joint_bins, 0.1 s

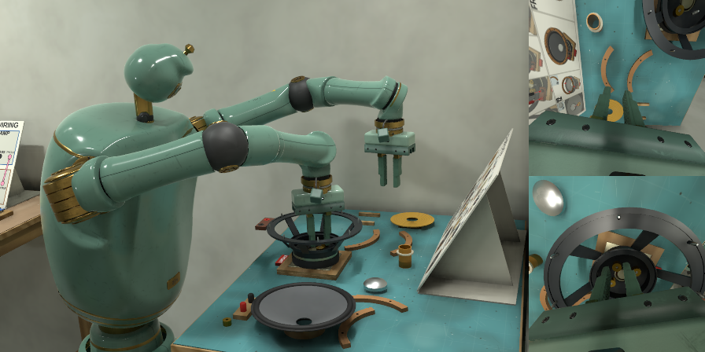R joints 123 -9 -111 75 -91 87 -69, 498 99 73, 0 0 -100, -86 -51 0, 23. L joints 127 38 -108 73 144 -111 -32, 622 284 165, 0 0 -100, -98 18 0, 22. Torso joints 191. Base. Camera 939 -1210 616, -38 88 -27, 92 38 -7

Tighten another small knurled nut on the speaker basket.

128 127 128 127 128 128 83 53 128 128 128 128 128 128 128 52 128 128 128 128
